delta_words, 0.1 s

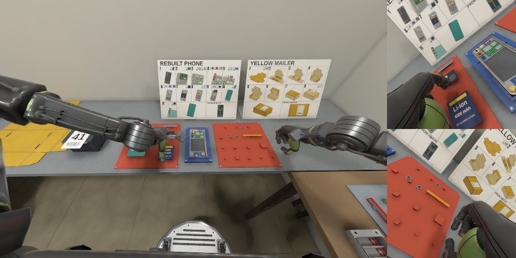R 339 415 297, -1 100 -1, -1 1 100, 7, tips 17 31 107, 18 63 108, 7 44 74, -10 40 66, -22 39 60. L -120 442 316, 0 100 1, 1 1 -100, 96, tips 15 12 123, 24 -106 124, 7 -106 125, -10 -40 66, -21 -39 60. Base. Camera 491, 0 73 69, 100 0 0

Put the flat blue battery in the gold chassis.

R right 0 close 1t500500500i500500500m500500500r500500500l500500500 L down 13 close 6t500492501i500507501m500506500r500500499l500500500 B500500500
